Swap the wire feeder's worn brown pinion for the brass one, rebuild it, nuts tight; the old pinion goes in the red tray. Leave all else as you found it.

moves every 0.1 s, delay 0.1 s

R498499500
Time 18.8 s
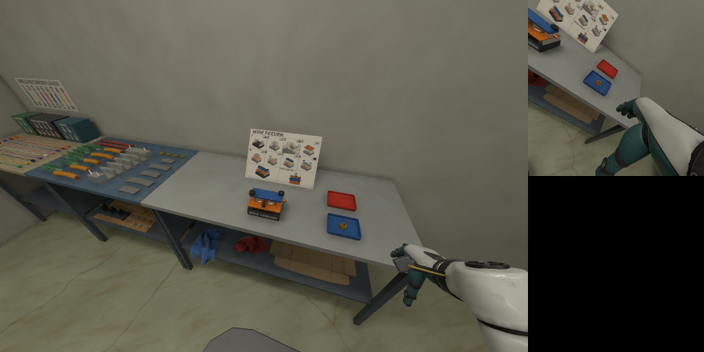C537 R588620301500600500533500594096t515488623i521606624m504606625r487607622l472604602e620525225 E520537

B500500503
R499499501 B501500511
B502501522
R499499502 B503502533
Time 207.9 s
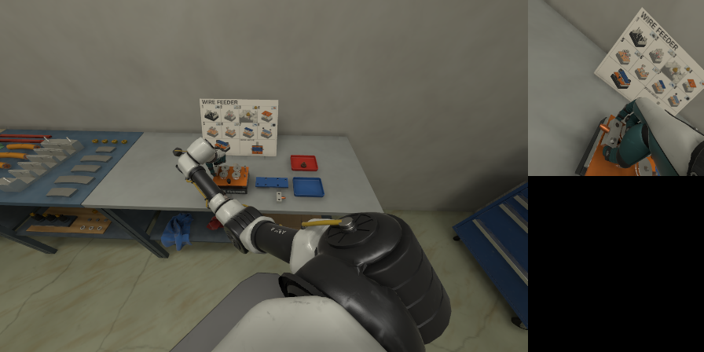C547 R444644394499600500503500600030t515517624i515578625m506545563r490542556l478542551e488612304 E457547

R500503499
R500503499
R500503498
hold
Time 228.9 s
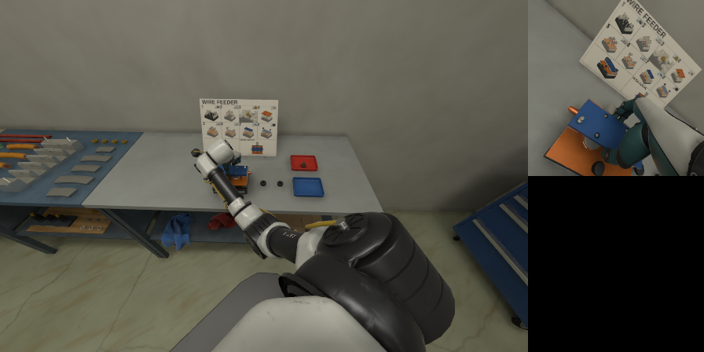C547 R461644393500600500504500600052t515514625i524581626m506581626r490543556l478542551e501619303 E457547

R501497499
R501497500500501500500
R500498499
hold
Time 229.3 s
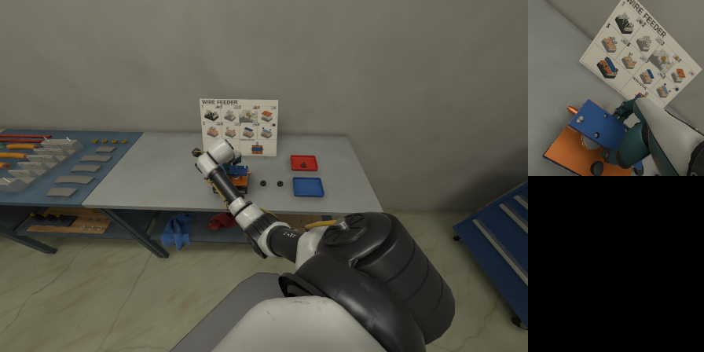C547 R462644394500600500504500600053t515513625i524581626m507581626r490543556l478542551e501619304 E457547

hold
hold
R499498498499500499500
hold
hold
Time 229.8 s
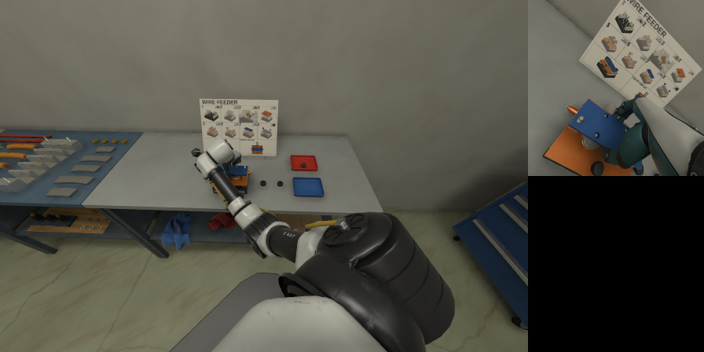C547 R461644394501600499504501600053t515513625i524581626m506581626r490543556l478542551e500619304 E457547

hold
Rt501512499i499494500m500493499
R500497498t500499500i500499500m500499500
R500496498t500498500i500502500m500502500
R500494499t500496500i500504500m500504500
R500489499t500494500i500506500m500506500r500499502l500499501
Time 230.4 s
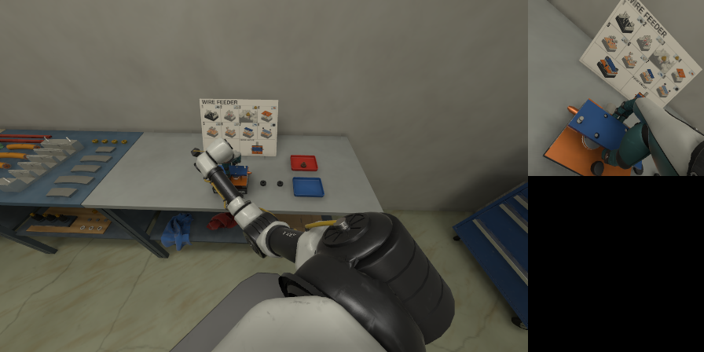C547 R461644393501600499504501600056t515511625i524582626m507582626r490543556l478542551e500619304 E457547

R501484499m500504500r500497503l501498505
R508483498500498500500t500498500i500501500r500498506l500499504
R517485497500495500500r500499504l501498504
R532491497500492500500r500500503l501499504
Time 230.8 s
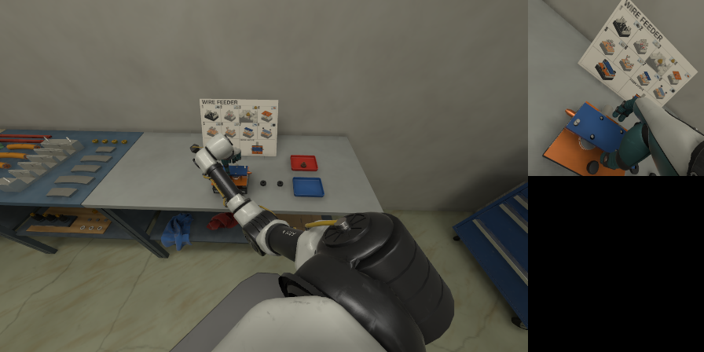C547 R462639394501600499503501600066t515506625i524588626m507587626r490540560l478540554e501618305 E457547

R544496497500489500500r500500502l501499504
R554502496501486501500r500500502
R556508495501485501500r500500502
R552520494500486500500r500500502
